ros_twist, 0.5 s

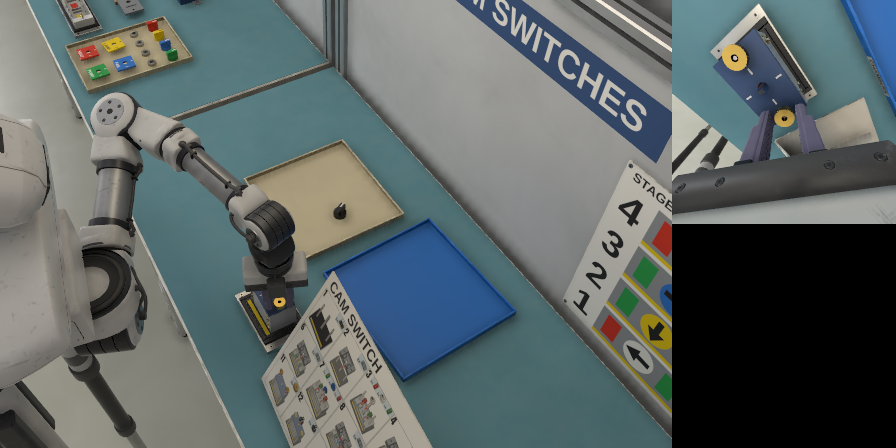R 530 14 102, 0 0 -100, 97 -24 0, 28. Base. Camera 402 -658 1153, 22 60 -77, 94 -34 0

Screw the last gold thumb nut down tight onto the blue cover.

twist: {linear: {x: -0.001, y: 0.000, z: 0.001}, angular: {x: 0.00, y: 0.00, z: 2.04}}
gripper: {position: 0.028}
cmd_vel: {linear: {x: 0.000, y: 0.000}, angular: {z: 0.000}}
